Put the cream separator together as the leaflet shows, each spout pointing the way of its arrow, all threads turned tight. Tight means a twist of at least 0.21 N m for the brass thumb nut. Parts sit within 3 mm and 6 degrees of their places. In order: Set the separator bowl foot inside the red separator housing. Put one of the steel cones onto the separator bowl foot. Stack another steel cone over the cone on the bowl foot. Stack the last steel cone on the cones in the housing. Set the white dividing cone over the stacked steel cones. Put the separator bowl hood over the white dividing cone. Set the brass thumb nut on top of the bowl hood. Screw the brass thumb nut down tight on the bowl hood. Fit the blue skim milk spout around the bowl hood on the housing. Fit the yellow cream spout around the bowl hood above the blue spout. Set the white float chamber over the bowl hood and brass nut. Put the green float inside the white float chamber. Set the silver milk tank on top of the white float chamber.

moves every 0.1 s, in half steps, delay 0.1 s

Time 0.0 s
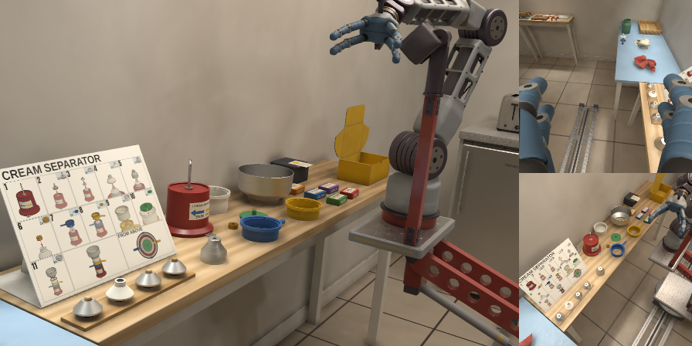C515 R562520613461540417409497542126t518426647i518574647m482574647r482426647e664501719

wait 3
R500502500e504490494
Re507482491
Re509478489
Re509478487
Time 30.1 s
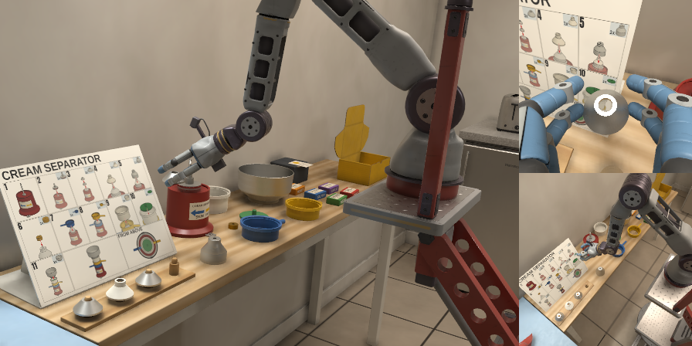C515 R453606632422559520525501597047t518468647i518532647m482534647r482466647e521477613

R503464607502520500500m500488498
R507464605500520500500r500512498
R511464607500520500500
R515466606500518500500
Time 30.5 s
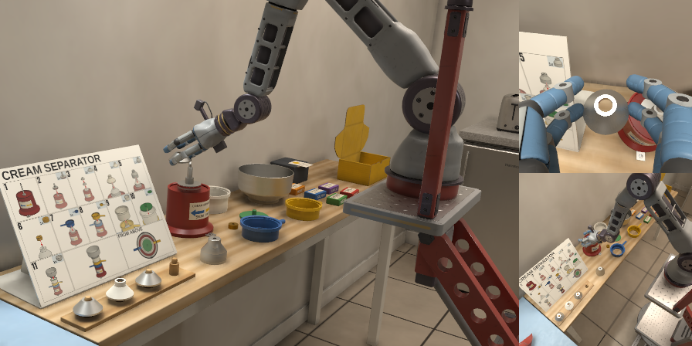C515 R454599655426559531539500592047t518468647i518532647m482534647r482466647e529472622

R517478604500518500500m500487497r500513497
R520496596500518500500
R515522565502512500500m500486497r500514497
R507542531502506500500
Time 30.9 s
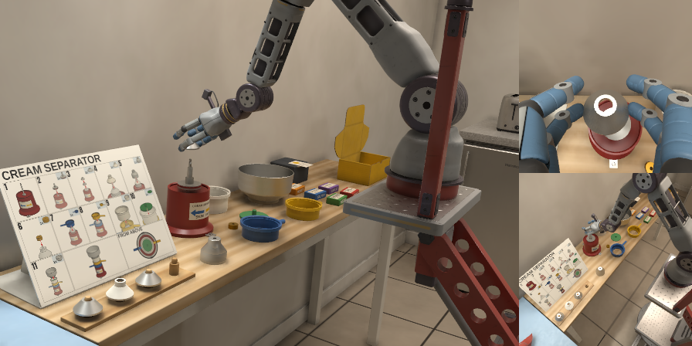C515 R458595676430559540550501586047t518468647i518532647m482534647r482466647e535471631

R501534510
Rm500485497r500515497
hold
hold
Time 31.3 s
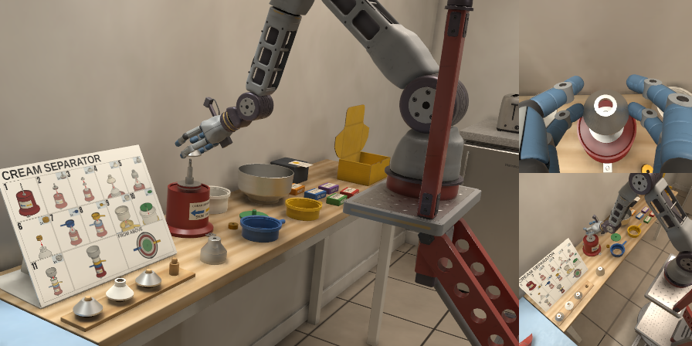C515 R459601679431559542551500586047t518468647i518532647m482534647r482466647e532476635

Rm500484497r500516497
R500504498
R500520498
R500538500m500483497r500517497
R500554500m500483496
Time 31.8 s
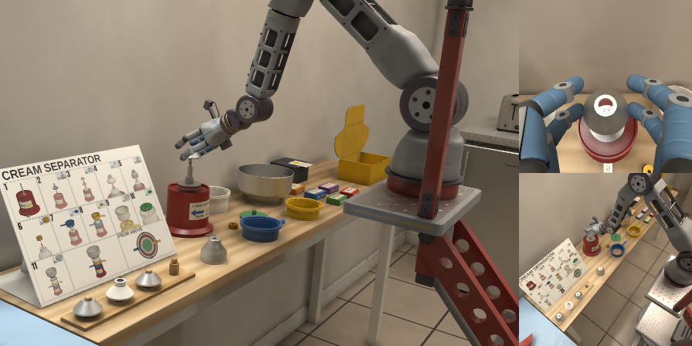C515 R459604678431559542551500586047t518468647i518532647m482534647r482466647e531477635

R500558500m500482496
R498558500r500518496
R500552500
R500540500m500482496
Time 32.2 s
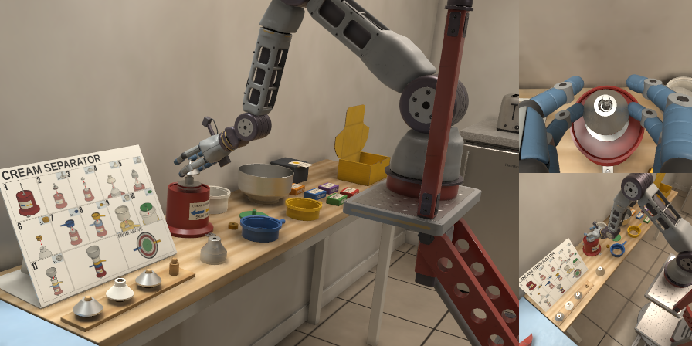C515 R458616678431559542551500586047t518468647i518532647m482534647r482466647e525486639

R500526500m500481496r500519496
R500514500
hold
hold
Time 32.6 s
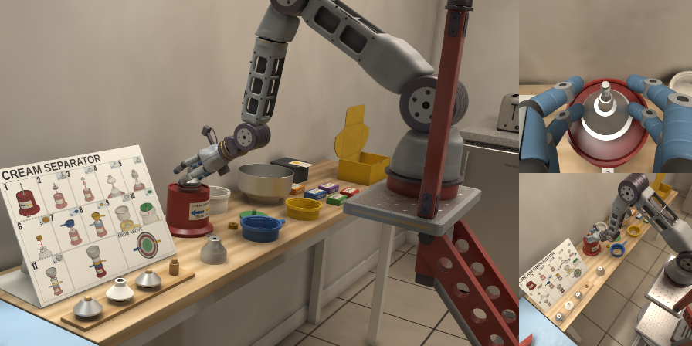C515 R458621678431559542551500586047t518468647i518532647m482534647r482466647e522492640

Rt500498500i500502500m500482496r500518496
Rt500494500i500505500m500485497r500515497
Rt500492500i500508500m500489497r500511497
Rm500490498r500510497
Rm500492498r500509497
Rm500493498r500508498
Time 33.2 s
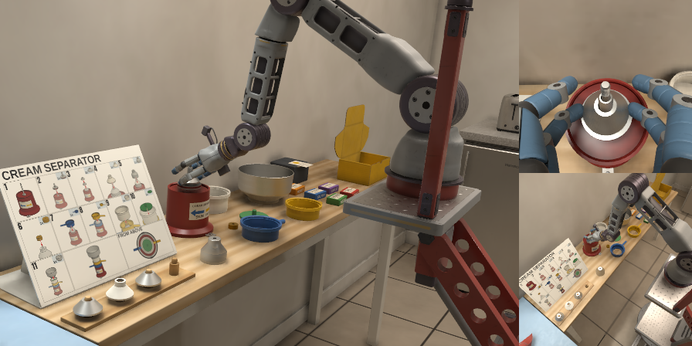C515 R458620678431559542551500586062t518461647i518539647m482534646r482466646e522492640

Rm500494498r500507499
Rm500494499r500505499
Rm500495499r500504499
Rm500496500r500503500
Rm500497500r500502500
Rm500498500r500502500
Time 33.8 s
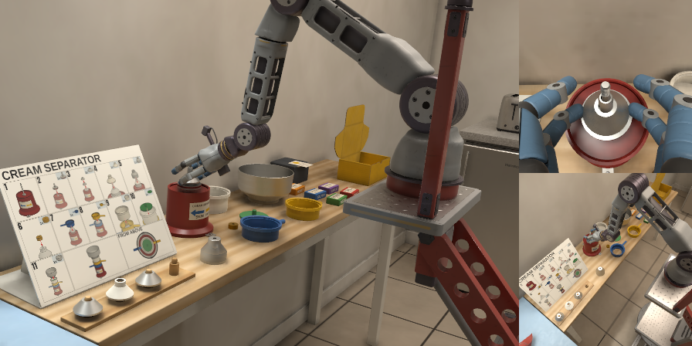C515 R458620678431559542551500586063t518460647i518540647m482535646r482465646e522492640

Rm500499500r500501500
Rm500499500r500500501
Rm500501500r500499500
Rm500502500r500499500
Rr500499500
Rm500503500r500497500
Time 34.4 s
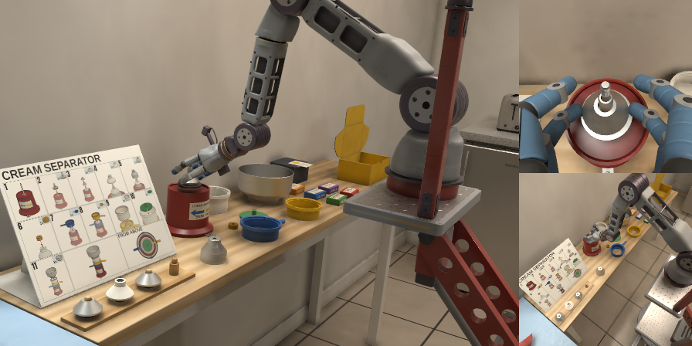C515 R458620678431559542551500586063t518460647i518540647m482536646r482464646e522492640

Rm500503501
Rr500497500
Rm500502500
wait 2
R517490487500502500500t500498500i500502500m500502500r500498500
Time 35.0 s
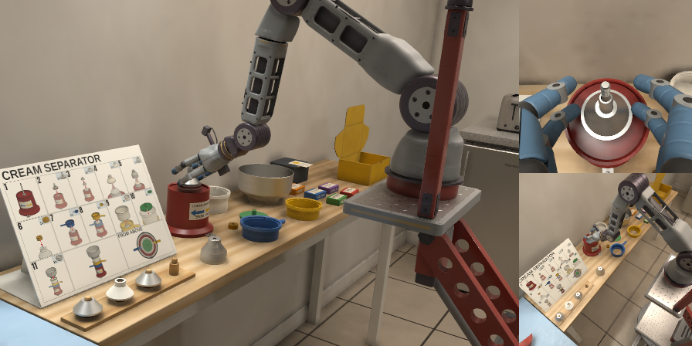C515 R458620678431559542551500586063t518460647i518540647m482540646r482460646e522492640

R533482469
R533478441i500502500
R521488417500498500500
R498500402500494500500
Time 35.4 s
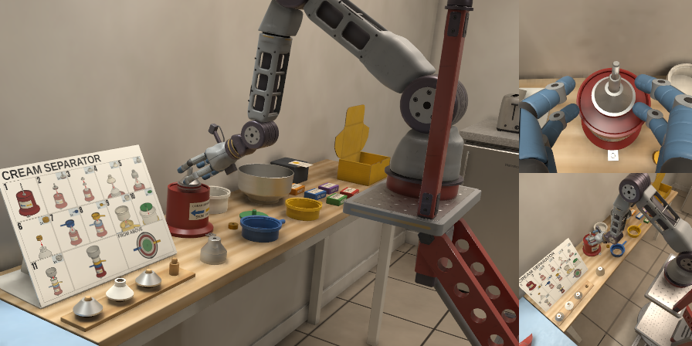C515 R464617670431559542552500585067t518459647i518541647m482541647r482459646e523487637

R478516400500492500500
R468524399500490500500
R468526399500488500500
R470524399500486502500
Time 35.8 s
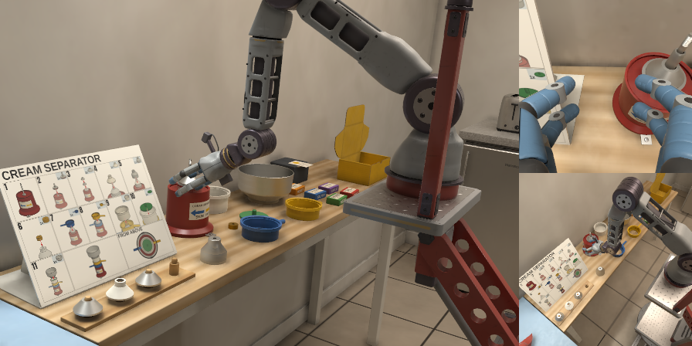C515 R460620648428559538547500588067t518459647i518541647m482541647r482459646e516488623

R475526397500486502500
R479526398500488500500
R483526396500488500500
R487524397500488500500
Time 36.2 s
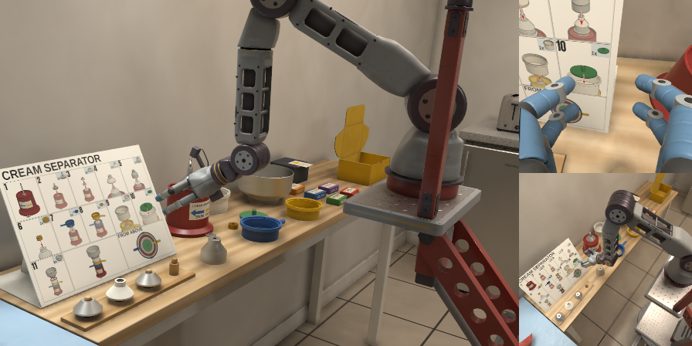C515 R455626626425558531538500592067t518459647i518541647m482541647r482459646e509494608

R491526395500488500500
R495526395500486500500
R499526396500486502500
R503526396500488502500
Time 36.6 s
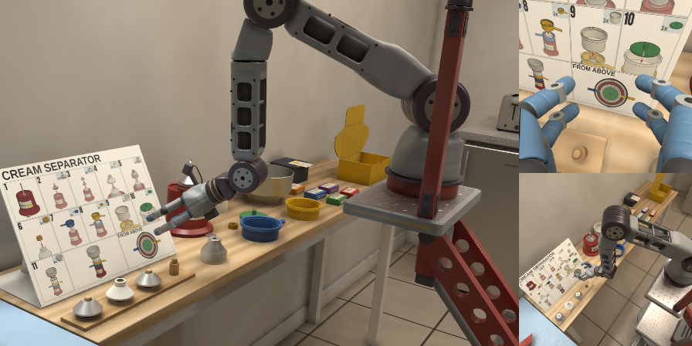C515 R453631604422558524529500596067t518459647i518541647m482541647r482459646e505499591

R507526394500488500500
R511526397500488500500
R512524403500488500500
R513520419498490500500
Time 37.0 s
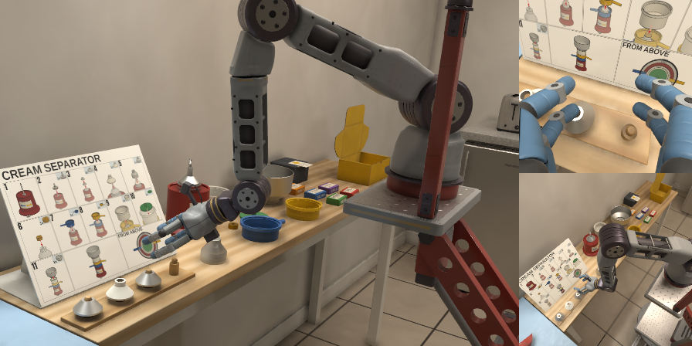C515 R455637582420557518521500598067t518459647i518541647m482541647r482459646e504505573

R511514441498492500500
R509508469
R503504490500498500500
R500500500
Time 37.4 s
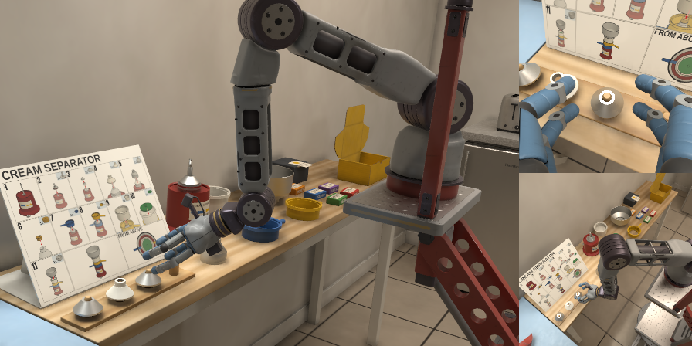C515 R457639571419557514517500599067t518458647i518541647m482541647r482459646e506508562

hold
R498502500
R490514503
R477526506
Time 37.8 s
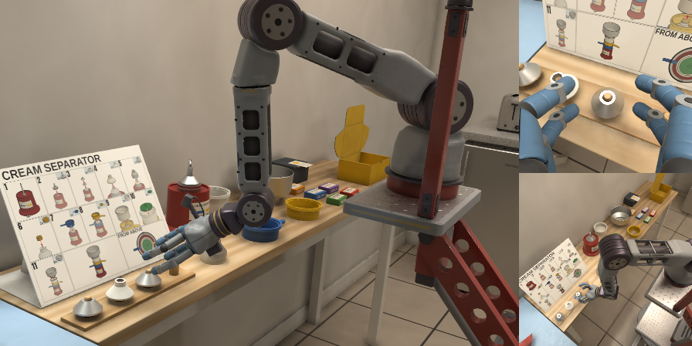C515 R456640571419557513516500599067t518458647i518541647m482541647r482459646e506508562

R469536509
R467542507
R478540504
R490532503
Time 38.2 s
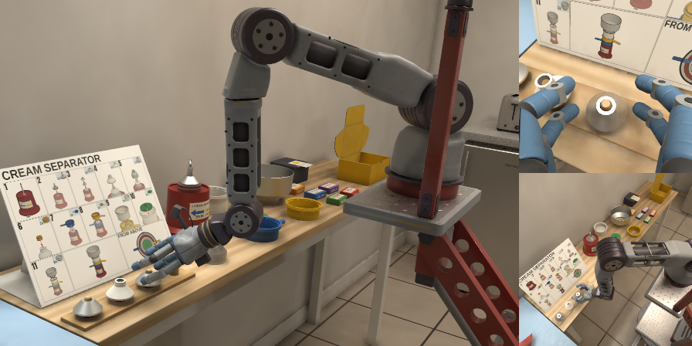C515 R450647572419557513517500599067t518458647i518541647m482541647r482459646e502515564

R498518502
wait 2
Rt500502500i500498500m500498500r500502500
Rt500505500i500495500m500495500r500505500
hold
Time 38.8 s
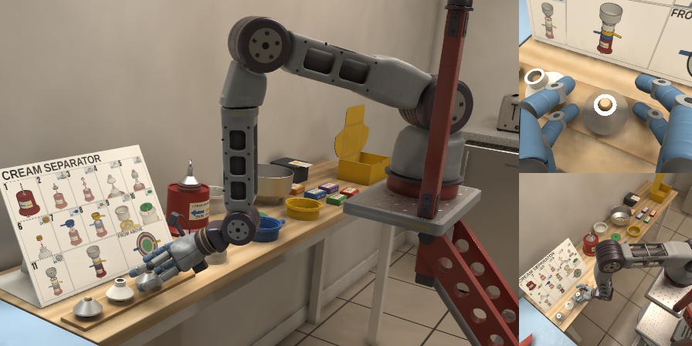C515 R449651573419557513516500599067t518459647i518541647m482541647r482459646e501520565

R500502500t500505500i500495500m500495500r500505500
Rt500505500i500495500m500495500r500505500
R500500500t500505500i500495500m500495500r500505500
Rt500503499i500496499m500495499
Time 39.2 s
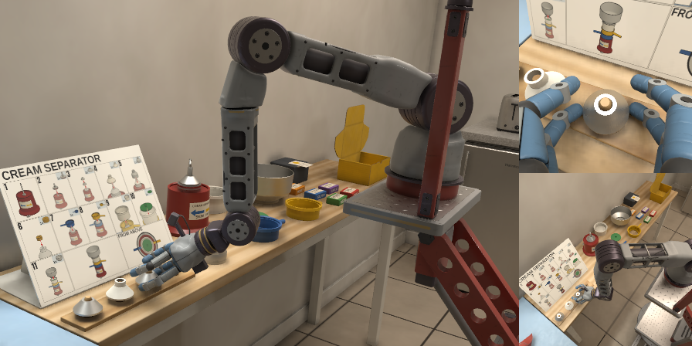C515 R449651573419557513516500599055t518465647i518536647m482536647r482464646e501520565

Rt500504499i500493499m500492499r500508499
hold
Rm500492499
Rt500498501i500503501m500497500r500504500
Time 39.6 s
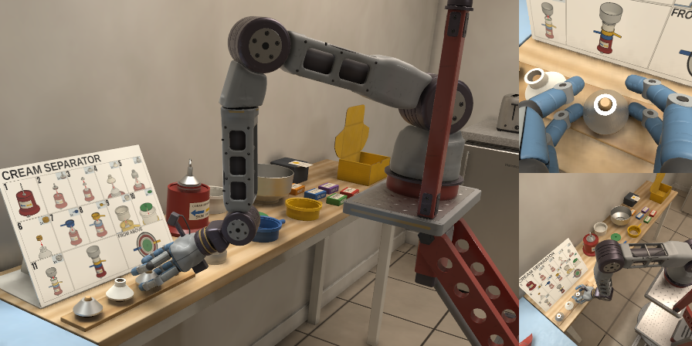C515 R449651573419557513516500599043t518470646i518529646m482535646r482465647e501520565

Rm500496500
Rr500505500
R500496500m500495500r500506500
R500476500500498500500m500494500
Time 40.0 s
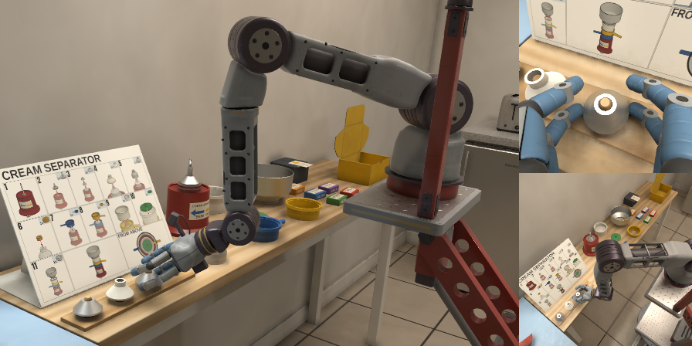C515 R449651573419557513516500599047t518468647i518532647m482535647r482465647e501520565

R500452504r500507500
R497424512500498500500m500492499r500507499
R494406520500498500500r500508499
R491400535m500491499r500508498
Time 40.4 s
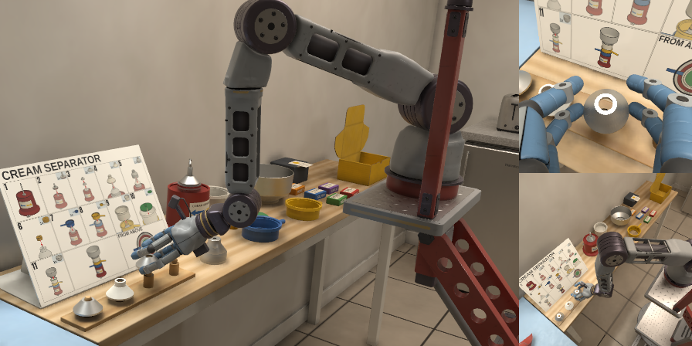C515 R449639574419557512515500599048t518468647i518532647m482535647r482465647e503511567

R490406551500502500500r500509498
R488418567500504500500m500490498
R485430579500508500500r500509498
R486446593500510500500m500489498r500510498
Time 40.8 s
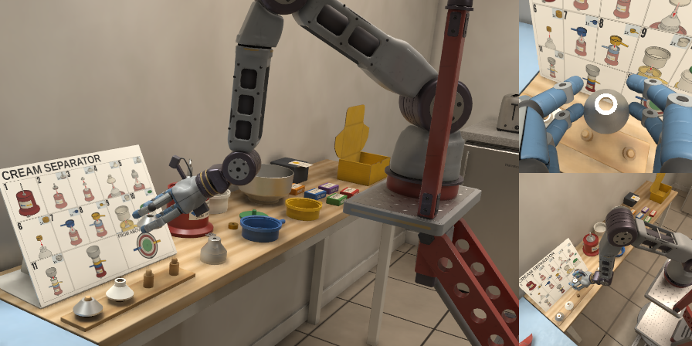C515 R447620586419557513517500599048t518468647i518532647m482535647r482466647e510491578

R490458599500512500500m500489498
R491466604502512500500m500488498r500511498
R495468604502514500500
R499470604500514500500m500487498r500512498
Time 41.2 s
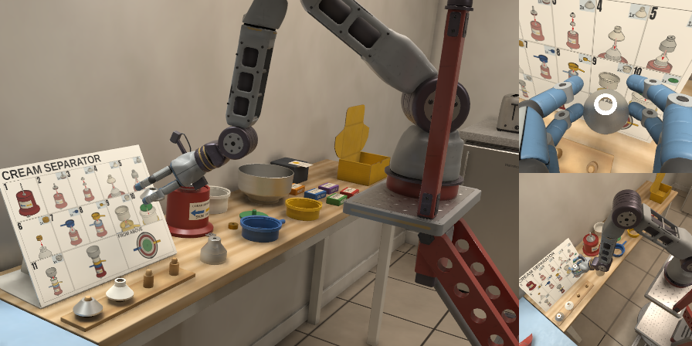C515 R444611607421557521525500597048t518468647i518532647m482535647r482465647e514483593

R503470605500514500500m500487497
R507472605500514500500m500486497r500513498
R509470603500514500500
R513472603500512500500m500486497r500514497
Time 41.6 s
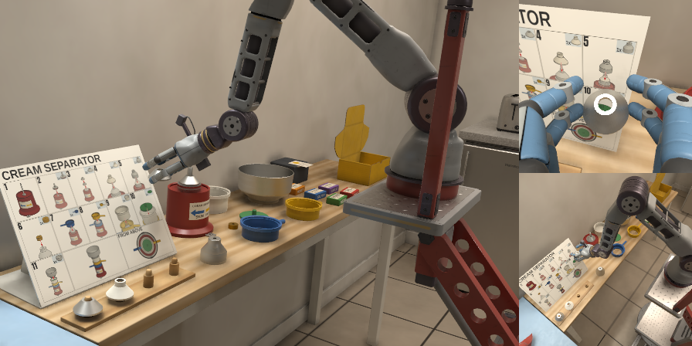C515 R445605630423557528535500594048t518468647i518532647m482534647r482465647e519478606

R517470604500512500500m500485497
R523472604500514500500r500515497
R525470603502514500500
R528472601502512500500m500484497r500516497
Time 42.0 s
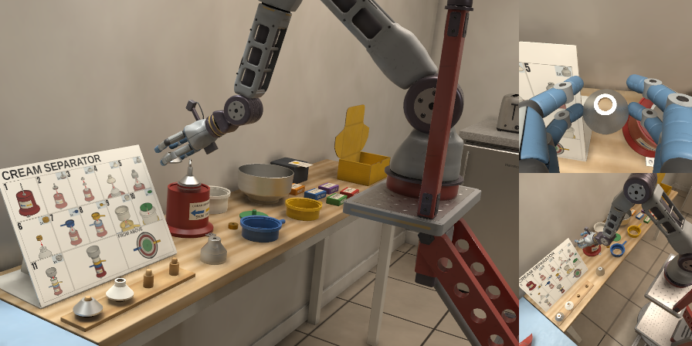C515 R450599652426557535543500590048t518468647i518532647m482534647r482465647e526474618

R532474599500512500500m500484496
R536488595500512500500m500483496r500517497
R535504587500510500500
R523530558500506500500m500483496r500518496
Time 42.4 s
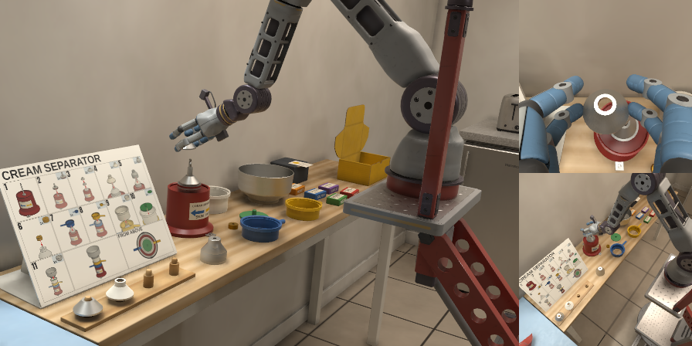C515 R457595673429557541551500586048t518468647i518532647m482534647r482465647e533471628

R512542527m500482496
R503532506r500519496
hold
Rm500481496
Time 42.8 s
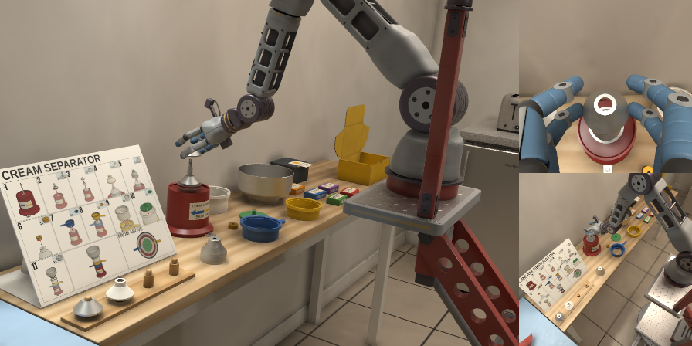C515 R459601679430557542552500585048t518468647i518532647m482534647r482465647e531476635

Rr500520496
R498504500
R498518500m500480495r500521495
R498536500
R500550500
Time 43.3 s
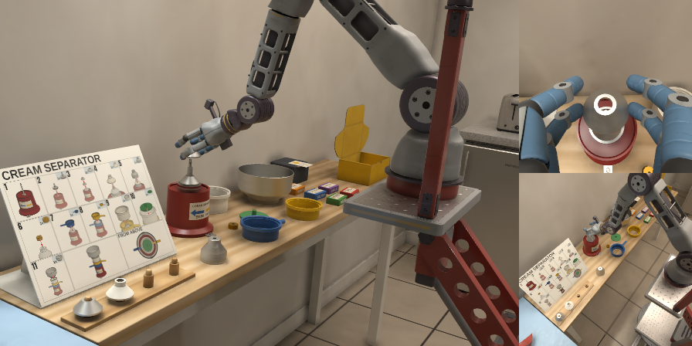C515 R459603679430557543552500585048t518468647i518532647m482534647r482466647e530477635

R500558500m500479495r500522495
R500556500
R500550500r500523495
R500538500m500478495
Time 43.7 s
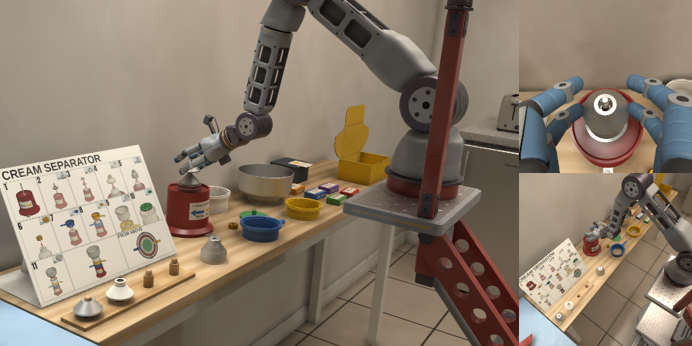C515 R459614679430557543552500585048t518468647i518532647m482534647r482466647e525487639

R500524500
R500512500m500477494r500524494
hold
hold
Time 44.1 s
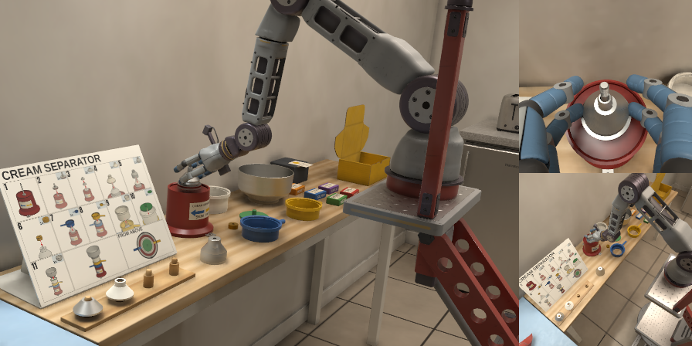C515 R459620679430557543552500585048t518468647i518532647m482534647r482466647e522492640

Rm500476494r500525494
hold
Rt500498500i500502500m500477494r500524494
Rt500495500i500506500m500481495r500520495
Rt500492500i500508500m500484496r500516496
Rm500486496r500515496
Rm500486496r500514496
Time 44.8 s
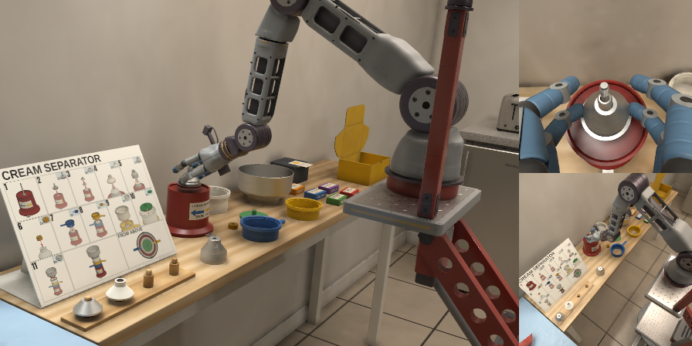C515 R459620679430557543552500585059t518462647i518537647m482535647r482466647e522492640

Rm500487497r500513497
Rm500488497r500512497
Rm500489498r500510498
Rm500490498r500509498
Rr500508499
Rm500491499r500507499
Rm500492499r500506499
Rm500493499r500505499
Rm500494500
Rm500495500r500504500
Rm500496500r500503500
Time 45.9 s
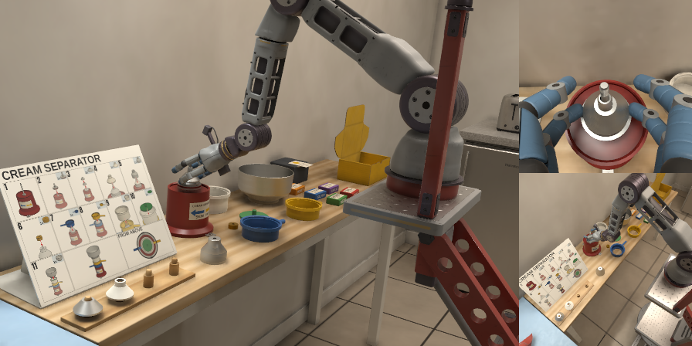C515 R459620679430557543552500585064t518460647i518540647m482535646r482465646e522492640

Rm500497500r500502500
Rm500498500r500502500
Rm500499500r500501500
Rm500500499r500501500
Rr500499500
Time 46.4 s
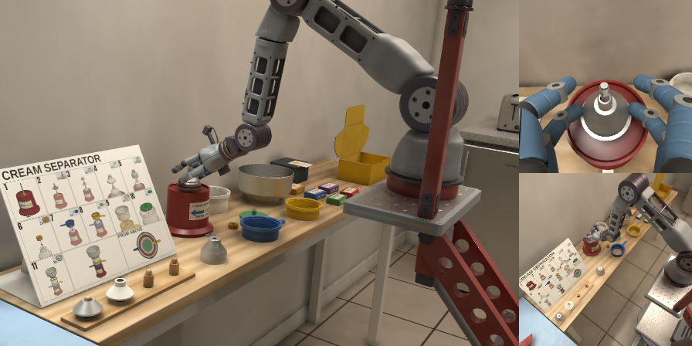C515 R459620679430557543552500585064t518460647i518540647m482536647r482464646e522492640

Rm500501500
Rm500501500r500498500
Rm500502501r500498501
Rm500503501r500497501
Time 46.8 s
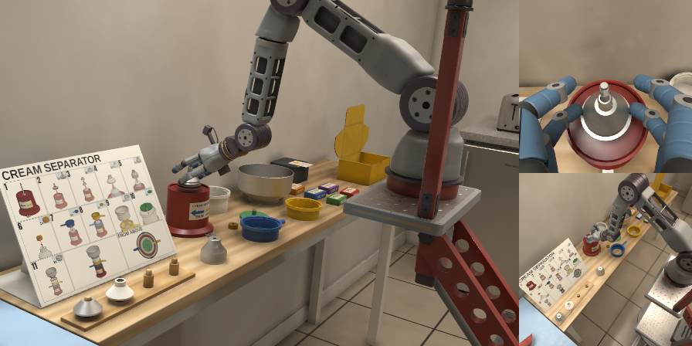C515 R459620679430557543552500585064t518460647i518540647m482537646r482463646e522492640

Rm500503500r500498500
Rm500502500
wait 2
R521500488t500498500i500502500m500502500r500497500
R543500469500498500500
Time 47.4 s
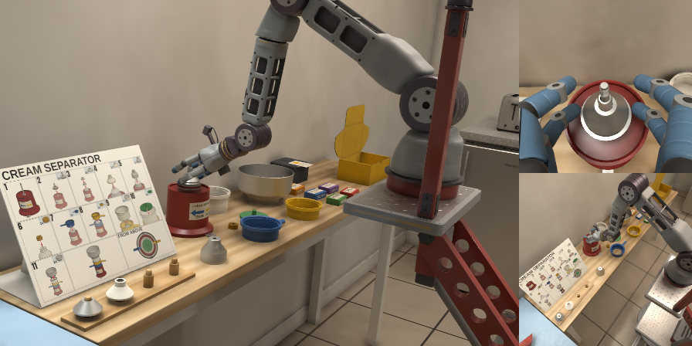C515 R459620678430557543552500585064t518460647i518540647m482540647r482460647e522492640

R559502447500494500500r500498500
R561504425500490500500
R542506407500480500500i500501500
R515508399502472502500
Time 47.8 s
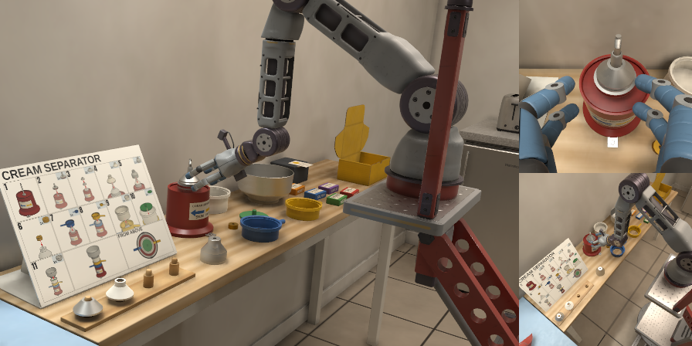C515 R471620665428557539547500588067t518458647i518541647m482541647r482458647e522490639

R483510398500466502500
R460510400500464502500
R448510403500462500500
R446510405500462500500
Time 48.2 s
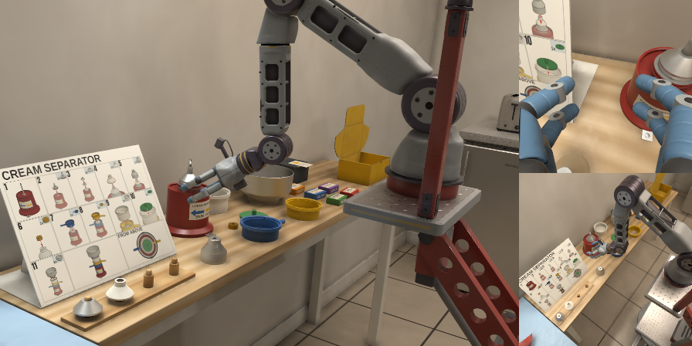C515 R466622643420556520524500597068t518458647i518542647m482541647r482458647e517492632

R448508405500464502500
R452508402500464502500
R456508400500464502500
R460508398500464502500
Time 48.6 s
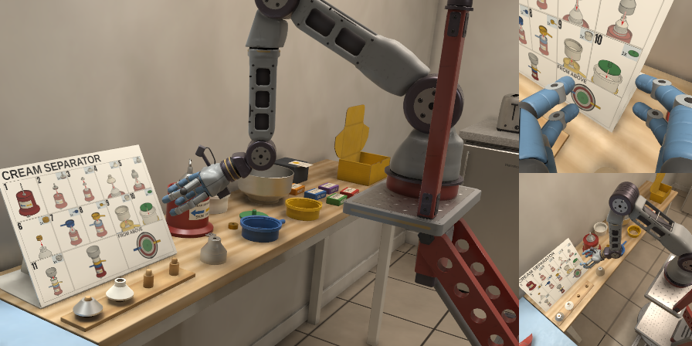C515 R455624622417556498498500600068t518458647i518542647m482541647r482458647e512494623

R463508396500464502500
R467508395498464500500
R473510395498464500500
R477508394500464502500
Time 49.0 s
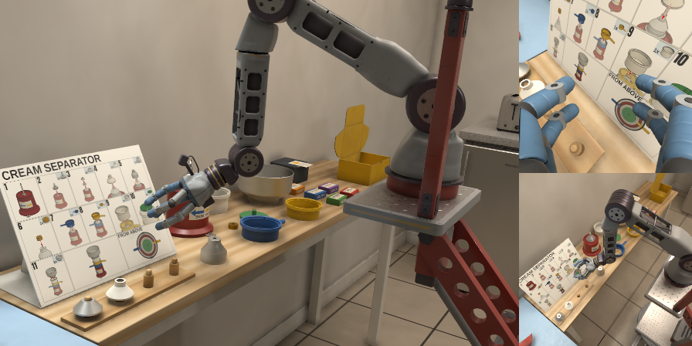C515 R448626599420555477472500596068t518458647i518542647m482541647r482458647e508496613

R479508394500466502500
R483510392498466502500
R481514392498466500500
R477516394500466500500
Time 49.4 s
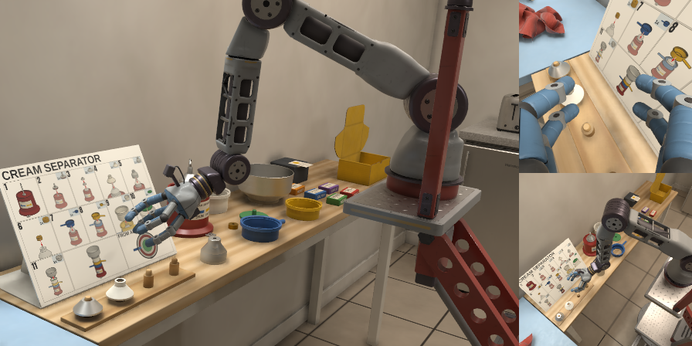C515 R444628576428554457449500586068t518458647i518542647m482541647r482458647e505500603

R473520395500466502500
R468526399498468502500
R462532402498470500500
R457534410498472500500
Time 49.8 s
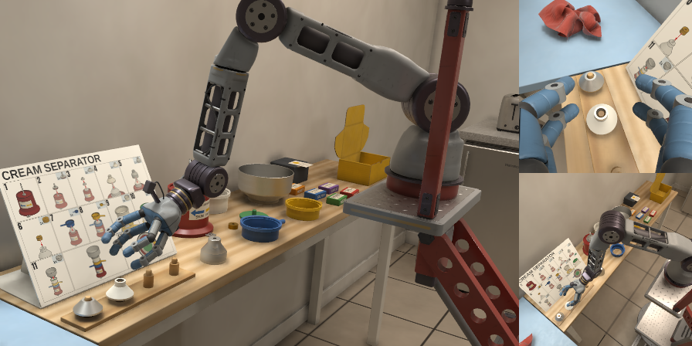C515 R438633553440553441430500571068t518458647i518542647m482541647r482458647e501507592

R460530428500478502500
R468522449500484502500
R482512472
hold
